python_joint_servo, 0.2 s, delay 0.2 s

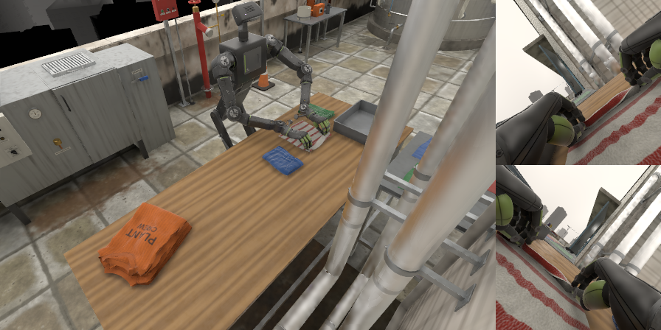R joints 36 19 -60 68 -49 -29 95, 657 -80 23, 66 11 -74, 73 16 67, 0, tips 17 47 122, 22 59 126, 4 56 125, -13 51 121, -28 53 109. L joints 57 24 -99 69 -40 -44 123, 657 82 29, 67 -13 -73, -72 14 -68, 0, tips 18 -45 122, 22 -59 126, 4 -56 124, -12 -53 122, -28 -55 109. Torso joints 462. Base. Camera 1359 -1248 1113, -54 49 -68, 70 71 -4
right.servo_j([0.636, 0.329, -1.045, 1.180, -0.855, -0.509, 1.658])
right.gripper.move(0.000)
right.move_thumb(0.017, 0.047, 0.122)
right.move_index(0.022, 0.059, 0.126)
right.move_middle(0.004, 0.056, 0.125)
right.move_ring(-0.013, 0.051, 0.121)
right.move_little(-0.028, 0.053, 0.109)
left.servo_j([0.998, 0.410, -1.722, 1.198, -0.706, -0.773, 2.140])
left.gripper.move(0.000)
left.move_thumb(0.018, -0.045, 0.122)
left.move_index(0.022, -0.059, 0.126)
left.move_middle(0.004, -0.056, 0.124)
left.move_ring(-0.012, -0.053, 0.122)
left.move_little(-0.028, -0.055, 0.109)
torso.move(0.462)
base.move(0.000, 0.000, 0.000)

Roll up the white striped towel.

right.servo_j([0.689, 0.354, -1.097, 1.212, -0.623, -0.536, 1.519])
right.gripper.move(0.015)
right.move_thumb(0.015, 0.030, 0.125)
right.move_index(0.021, 0.061, 0.125)
right.move_middle(0.004, 0.061, 0.126)
right.move_ring(-0.013, 0.061, 0.121)
right.move_little(-0.028, 0.064, 0.109)
left.servo_j([1.055, 0.424, -1.757, 1.239, -0.540, -0.740, 2.063])
left.gripper.move(0.015)
left.move_thumb(0.015, -0.030, 0.125)
left.move_index(0.021, -0.060, 0.126)
left.move_middle(0.004, -0.061, 0.126)
left.move_ring(-0.012, -0.061, 0.122)
left.move_little(-0.028, -0.063, 0.109)
